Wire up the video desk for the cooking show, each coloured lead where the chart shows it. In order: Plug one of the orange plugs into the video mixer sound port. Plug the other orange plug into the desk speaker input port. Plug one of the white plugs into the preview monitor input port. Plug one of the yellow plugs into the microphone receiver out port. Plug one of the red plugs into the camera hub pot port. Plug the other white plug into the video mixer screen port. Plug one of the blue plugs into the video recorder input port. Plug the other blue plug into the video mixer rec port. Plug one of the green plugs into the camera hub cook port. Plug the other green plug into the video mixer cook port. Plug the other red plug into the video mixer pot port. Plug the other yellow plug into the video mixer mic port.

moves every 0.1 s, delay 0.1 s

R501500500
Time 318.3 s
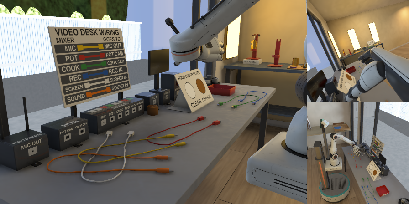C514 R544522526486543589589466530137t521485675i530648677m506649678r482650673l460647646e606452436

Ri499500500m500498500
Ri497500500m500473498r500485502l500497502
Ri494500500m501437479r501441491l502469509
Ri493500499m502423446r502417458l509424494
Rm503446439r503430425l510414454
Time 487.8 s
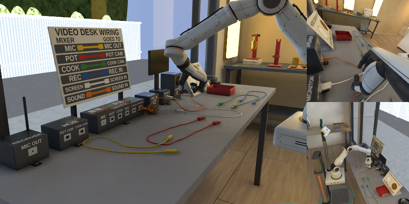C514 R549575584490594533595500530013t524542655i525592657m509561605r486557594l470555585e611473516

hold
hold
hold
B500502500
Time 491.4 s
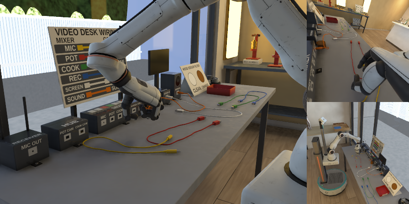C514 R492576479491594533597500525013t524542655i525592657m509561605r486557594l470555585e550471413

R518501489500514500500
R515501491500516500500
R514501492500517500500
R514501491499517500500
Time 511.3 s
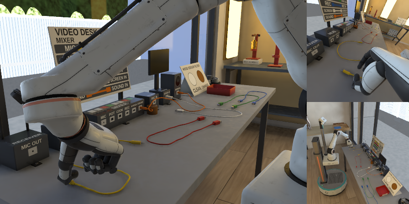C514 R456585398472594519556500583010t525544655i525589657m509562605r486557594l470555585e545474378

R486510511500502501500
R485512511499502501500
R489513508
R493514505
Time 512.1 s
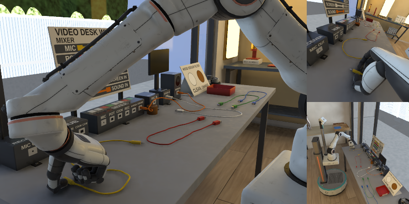C514 R448594403472594520558501581010t525545654i525589656m509562605r486557594l470555585e536483380

Rt499499500
Rt499499501
Rt499503501i500498501
Rt499505501i500496501
hold
Ri500495500
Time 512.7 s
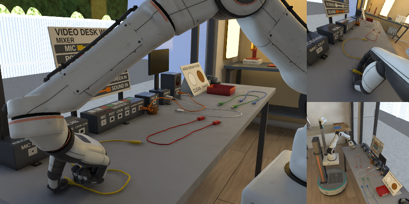C514 R448594403472594519558501581007t525547654i525587656m509562605r486557594l470555585e536483380

Rt499502500i500495500
Ri500495500
Rt500503500i501495500
Ri501495500
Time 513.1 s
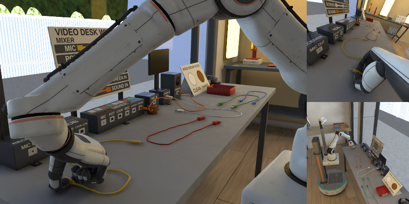C514 R448594403472594519558501581000t525550654i526581656m509562605r486557594l470555585e536483380

Rt500499500i500499500
Rt500506497i501494496m500500498r500500498l500500498
Rt501513494i502488493m500499495r500500496l501500496
Rt502518491i503484490r500500496
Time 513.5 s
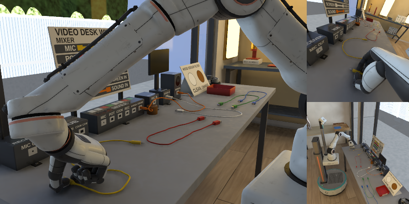C514 R448594403472594519558501581000t525550654i526579656m509562605r486557594l470555585e536483380

Rt502517492m500500495r500500496l501501496
Rt502519492i502484491m500500495r500500496l501501496
Rt502519491r500500496
Rm500500496r500501496l500501497
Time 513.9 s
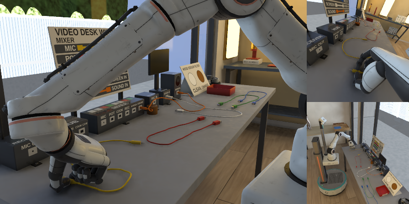C514 R448594403472594519558501581000t525552654i530577656m509562598r486557588l470556579e536483380

Rm500500496r500501496l500501497
hold
R501497501501500500500m500501496r499501496l500501497
R498489502501499501500
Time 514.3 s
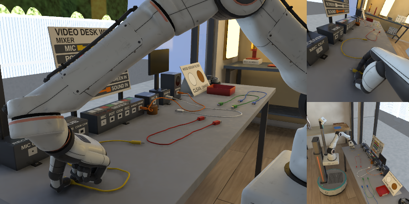C514 R448594403472594519558501581000t524553654i527577656m509561593r486557583l470557575e536483380

R493481506501498502500t503516492i503485492m500501497r499502498l500501498
R487476512501498502500t502512494i502489494m500501497r500502498l500501498
R482481519502498503500t502508497i500493497r500502498l500501498
R479490523502498503500m500502499r500502498l500501499
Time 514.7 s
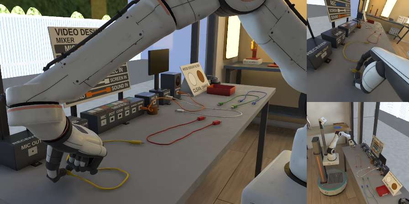C514 R444587406469593520556501583000t525553654i529577656m509563589r486559580l469559573e537481381

R478496525502498503500t502510495i501491495m500501500
R480498523502497502500t501509496i501492496
R484497519502498502500t502511495i502490495
R489497514501498502500t502513493i502488493m500500501r499501500
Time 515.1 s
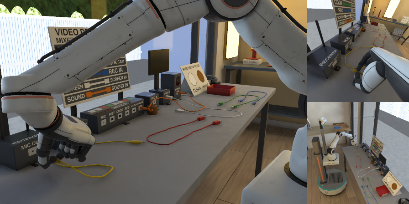C514 R435585417466592521554500584000t525553654i526578656m509564588r486561579l469560571e534484385

R493497508t502512494i502489494
Rt502510495i502491495
R500499500t501507496i501493496
R501499500501500501500
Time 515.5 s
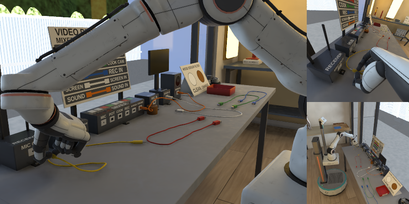C514 R431584421464591521552500585000t525553654i526578656m509564589r485561579l468560572e533485386

hold
R502499500500500501500
hold
hold
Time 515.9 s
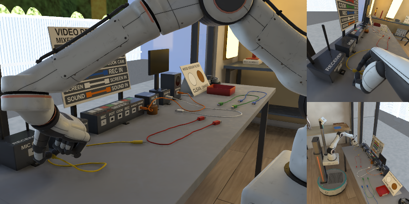C514 R431584421463590522552500585000t525552654i526578656m509564589r485561579l468560572e533485386

R495499502499502497500
R489500504497504493500
R485502506496505491500t502509496i502492496
R485502507495504491500t502511495i502490495
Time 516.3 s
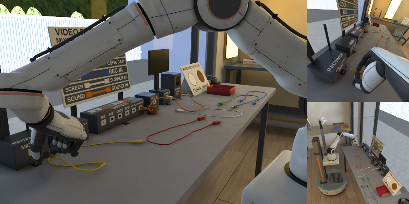C514 R429584421469593521555499584000t525552654i526578656m509564589r485561579l468560572e529490387

R487501507496503494500t502513494i502489494
R490500506498502497500t502515493i502487493
R495500503t503517491i503485491
R499499502t503518490i504483490
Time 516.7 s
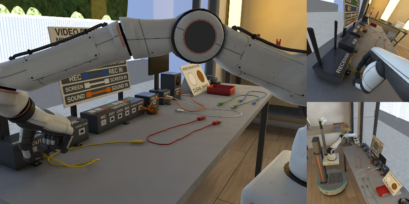C514 R423585424480596517559498581000t525553654i526577656m509564589r485561579l468560572e521505389

Rt502517491i503485491
Rt502512494i502489494m500500499r500501499
Rt501508496i501493496m500500498l500500499
Rm500500499
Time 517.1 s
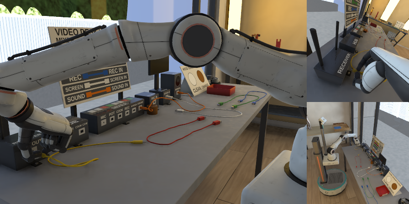C514 R422585424479596517559498581000t525553654i526577656m509564589r485561579l468560572e521505389

R501499500500499500500l501500500
R499499501500497500500m500500501r500500501
R498499502500497501500
R498498503
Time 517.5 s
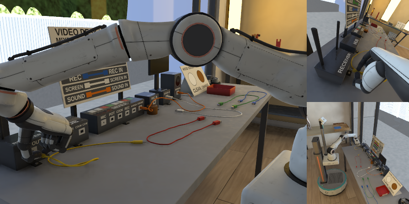C514 R422585424479596517558498582000t525552654i526577656m509564588r485562578l468560571e521505389

R498498503
R499499502499500500500
R499499501
R498499502t502510495i502491495l501499501
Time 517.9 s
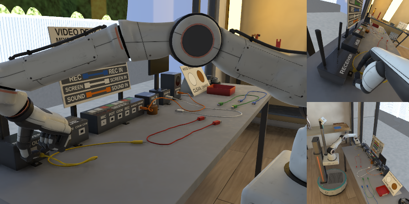C514 R421585425478596516556499583000t525553654i526578656m509564588r486562579l469560571e521505390

R497499503t503512494i502489494
Rt503514493i502487493
Rt504515492i503486492
Rt504517491i503484490
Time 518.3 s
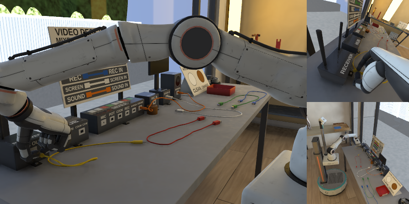C514 R420585425478596516556499583000t524553654i526578656m509564588r486562580l469559572e520506390

Rt504518491i503483490
R499498501i501482489
R504497496t506517491i497482488
R508497494
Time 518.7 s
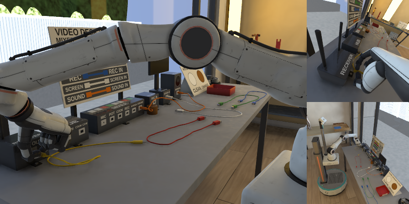C514 R420586426478596516556499583000t522554654i531578657m509564588r486562580l469559572e520506390

R507498496t506515492i501485491r500500499l500501500
Rt505510495i501490494m500500499r500500498l500501499
Rt505507496i500493496
Rr500500499
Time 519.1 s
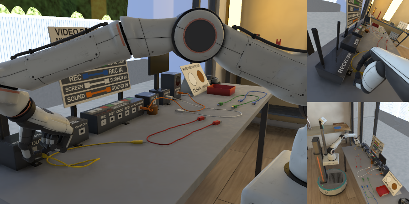C514 R422585424478596516556499583000t523553654i528578656m509564588r486562579l468560572e522503389

Rm500500501l501500501
hold
hold
hold
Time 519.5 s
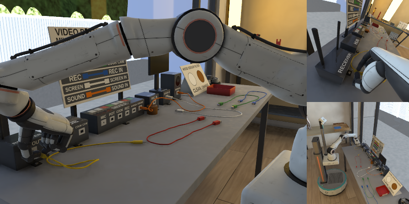C514 R422585424478596516556499583000t526552654i526577656m509564588r486562578l469560572e522503389

R502499500504500505500
R503499499507500510500
R504499498508500513500t502509496r500500501
R504499498507500513500t503511494i502491495
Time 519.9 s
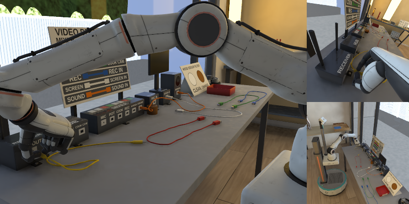C514 R422585425472594521556499583000t526552654i526578656m509564589r486562578l469560572e524499388

R503499498504500508500t502513493i502489494
Rt503515492i503487493
Rt503515493i503488494r499500499
Rt502510495i501492496m500500499l500500499
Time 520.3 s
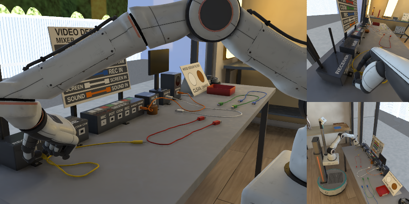C514 R422585424460588527556500583000t526552654i526578656m509564589r486562579l469560572e527493386

Rt501508496i499493496
Rl501500500
Rt502508496m500500501
hold
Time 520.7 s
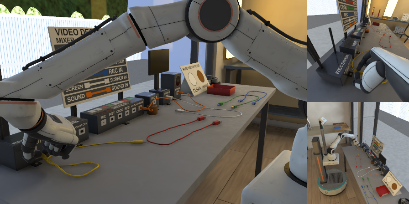C514 R422585424461588527556500583000t526552654i526578656m509564588r485561579l468560571e527493387

hold
R500498502497499494500
R498497503494498488500
R496497503492498486500t502509496
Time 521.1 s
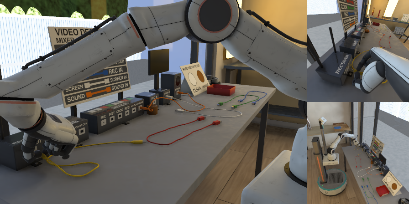C514 R422585424463590525556499583000t526552654i526578656m509564589r485561579l469560572e527495387

R496498502492499487500t502511495i502491495
R498498501495499492500t502513494i502489494
Rt503515492i503487492
Rt503514493i503488493
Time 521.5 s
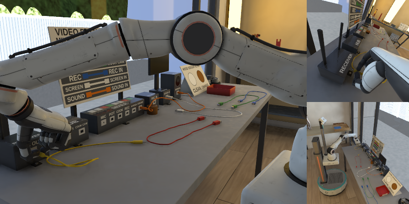C514 R421585425480597515554498584000t526552654i526578656m509564589r485561579l469560572e521505390

Rt502510495i501492496m500500499
Rt501508496i500493496
R501499501
R500499502500500501500m500500501
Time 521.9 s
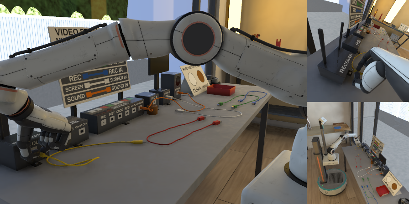C514 R421585425480597515554498584000t526552654i526578656m509564588r485561579l469560572e521504390

R499499502
R498499502
R498499502
R499499502
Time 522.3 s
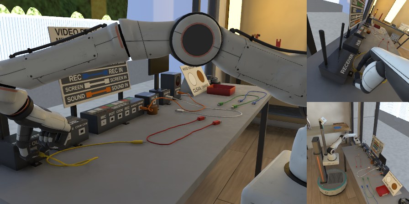C514 R420585426479597515554498584000t526552654i526578656m509564589r485561579l469560572e521505390

R498498501
R498498502
Rt502509495
Rt502511494i502490495
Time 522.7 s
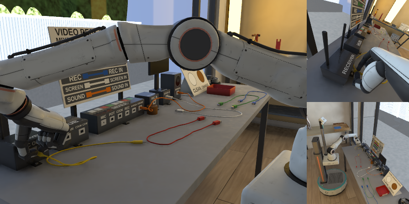C514 R419585426479597515554498584000t526552654i526578656m509564589r485561579l469560572e520507390

Rt502513493i502489494
Rt503515492i503487493
Rt503518491i503484491
R499499501500501500500t503519490i503483490
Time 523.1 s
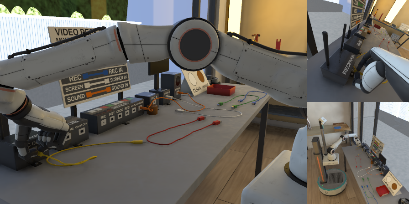C514 R419585426479597515554498584000t525553654i526578656m509564589r485561579l469560572e520507390

R497498501t503518490i501482489
R496498501500501500500i499481487
R497498502500501500500
R497499503500502500500i504483490
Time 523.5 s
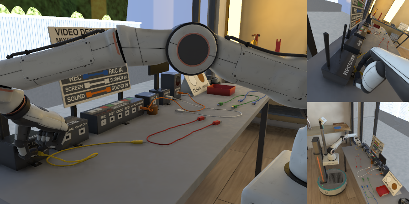C514 R418585427480597515555498583000t524554654i526578657m509564589r485561579l469560572e519510391

R497498503499502499500
R497498503
R497498504
R496498505
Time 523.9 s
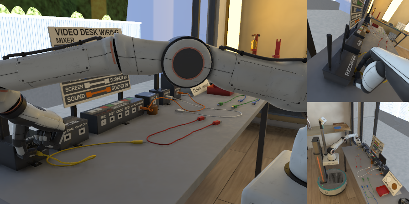C514 R417585427481597515557499582000t523554654i526578657m509564589r485561579l469560572e517516391

R495498505
R495498506t504517491i504482489
R495498506
R494498506
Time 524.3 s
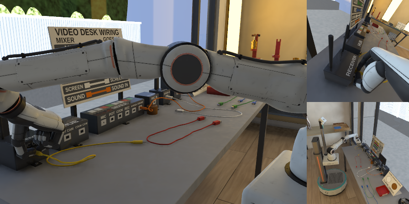C514 R416585427481597515558499582000t523554654i526579657m509564589r485561579l469560572e516519391

R495498506
R496498505
hold
R499498503
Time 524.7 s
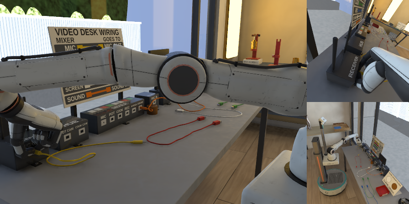C514 R415585429481597515558499582000t521555653i526579657m509564589r485561579l469560572e515525392

hold
hold
R501498502
R504498500
R506498498
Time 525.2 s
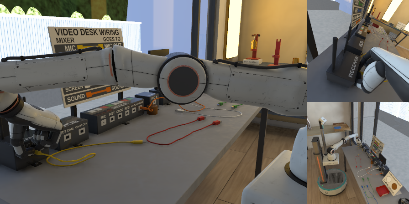C514 R415585429481597515558499582000t521555653i526579657m509564589r485561579l469560572e515523392

R507498497
R507498497
hold
hold
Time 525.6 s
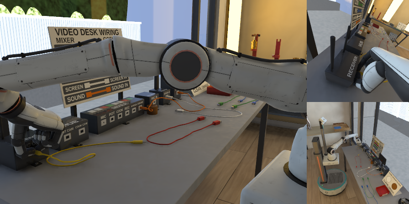C514 R416585428481597515557498582000t523554654i526578657m509564589r485561579l469560572e517517391

hold
Rt503517491i504483490
R502498500t501508496i502492496
R501498500t500499500i501500500l500500501
R500498501i500501500l500500501
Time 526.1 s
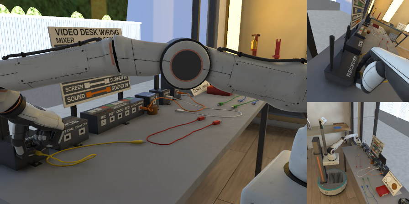C514 R416585428481597515557498582000t523553654i526578657m509564589r485561579l469560572e517517391

R500499501t500498500i499502500l501500500
R500500501t500497500i499502499l501500500
R500499501t500496500i499503499
Rt501495500i499508499m500498507r500499502l500500503
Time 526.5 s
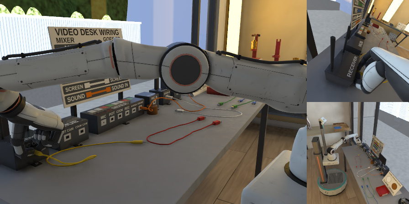C514 R416584428481597515557498582000t523551654i526580657m509564589r485561579l468560572e516519391

Ri499506500m500499508r501497509l501497507
Rm499500508r500498506l502496509
Rm499500508r500498509l501498504
R502497500t501498500i500502500m500499507r500498507l500500502
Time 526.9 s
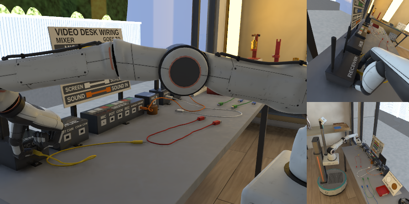C514 R416584428481597515557498582008t524547654i525587656m509563597r486559586l469557579e516520392

R506490498m500498506l500500502
R511483496m500500503r500500503
R516479497m500500502l501500502
R520480500501499500500r500500501l501500502
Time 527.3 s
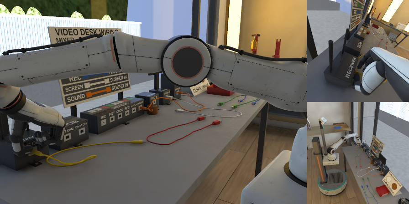C514 R417582428481597515557498582009t525545654i525589657m509561604r486557593l469556581e518513391

R523484504501498500500
R526488506501497500500l501499502
R529492510501497500500
R532494513501497500500
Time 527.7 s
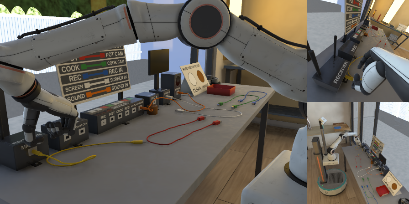C514 R427575429480597516554498584010t525544654i525589657m509562605r486557594l470556584e526494392

R534497515501497500500
R537499516501496501500
R539500518501496501500
R542499520501496501500
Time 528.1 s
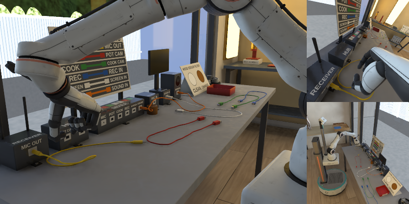C514 R441574435477596516549498587010t525544654i525589657m509562605r486557594l470555584e539478394

R545499522501495501500
R546499522500495501500
R546500523500495501500
R547500523501495501500
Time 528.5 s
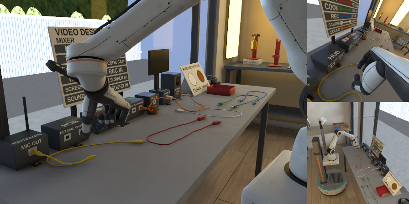C514 R459575444473595514542498591010t525544654i525589657m509562605r486557594l470555584e555465397

R547500523501495501500
R547500523500495501500
R547501523500495501500
R545503523500496501500
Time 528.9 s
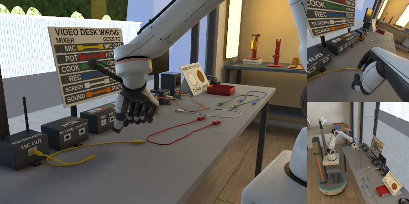C514 R479576454469594512534499594010t525545654i525589657m509562605r486557594l470555584e573456399

R539509521500497500500
R530515517500497500500
R517518511
R505517505
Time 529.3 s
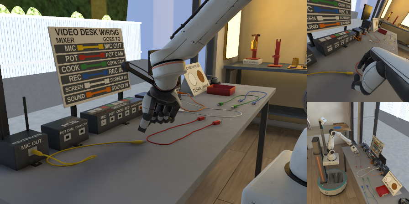C514 R496580463467594509527501596010t525545654i525589657m509562605r486557594l470555584e585453400

R500510501
hold
hold
R500500500
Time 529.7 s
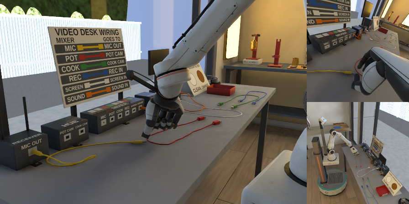C514 R497585464467594509527500596010t525545654i525589657m509562605r486557594l470555584e582454401

hold
R498501502500497500500
R495501503500493500500
R492503504500489500500
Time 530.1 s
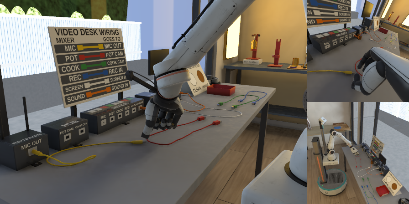C514 R496585464467594509526500597010t525545654i525589657m509562605r486557594l470555584e581454401

R489505505500485501500
R488506506500484501500
R489506506500485500500
R490509505500489501500
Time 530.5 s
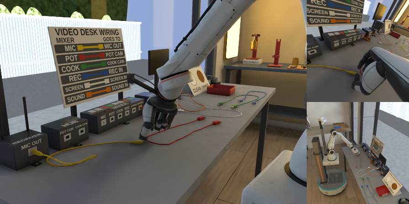C514 R491587466466594502506500600010t525545654i525590657m509562605r486557594l470555584e580455404

R491512504500495501500
R494512502500498501500
R498510500
R501505500
